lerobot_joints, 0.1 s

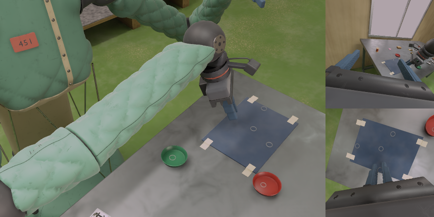R joints 89 11 -82 109 -108 85 57, 643 246 861, 29 25 -92, 65 -76 0, 14. L joints -6 45 49 138 -100 63 -2, 537 520 1022, 93 -35 -11, -36 -93 -2, 110. Torso joints 448. Camera 1034 -293 1501, -55 46 -70, 64 77 -1
{"right_j1.pos": 88.8, "right_j2.pos": 10.7, "right_j3.pos": -82.2, "right_j4.pos": 108.8, "right_j5.pos": -108.1, "right_j6.pos": 84.8, "right_j7.pos": 56.9, "right_grip.pos": 13, "left_j1.pos": -5.5, "left_j2.pos": 45.4, "left_j3.pos": 48.9, "left_j4.pos": 138.4, "left_j5.pos": -100.1, "left_j6.pos": 62.7, "left_j7.pos": -2.4, "left_grip.pos": 100, "t1.pos": 448.1}

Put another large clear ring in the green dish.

{"right_j1.pos": 88.7, "right_j2.pos": 10.9, "right_j3.pos": -82.3, "right_j4.pos": 109.0, "right_j5.pos": -108.1, "right_j6.pos": 84.7, "right_j7.pos": 56.9, "right_grip.pos": 11, "left_j1.pos": -6.0, "left_j2.pos": 44.8, "left_j3.pos": 48.8, "left_j4.pos": 138.5, "left_j5.pos": -100.3, "left_j6.pos": 62.4, "left_j7.pos": -3.0, "left_grip.pos": 100, "t1.pos": 455.5}
